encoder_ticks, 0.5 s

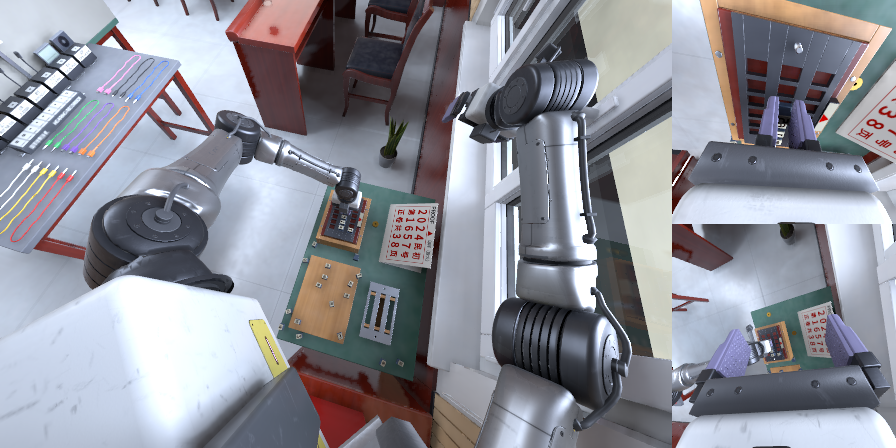R joints 79 -12 -59 57 56 -77 28, 633 205 517, 35 45 -82, 57 -80 -19, 94. L joints 42 56 -79 96 60 -64 -94, 423 339 108, -1 -2 -100, 66 -75 1, 16. Torso joints 510. Base. Head 57 68. Camera 191 48 874, 20 31 -93, 84 -54 0
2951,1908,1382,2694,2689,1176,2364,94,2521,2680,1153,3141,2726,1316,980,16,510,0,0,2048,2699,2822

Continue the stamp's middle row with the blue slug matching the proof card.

2951,1908,1382,2693,2689,1176,2364,94,2510,2688,1167,3115,2793,1358,916,7,510,0,0,2048,2699,2822
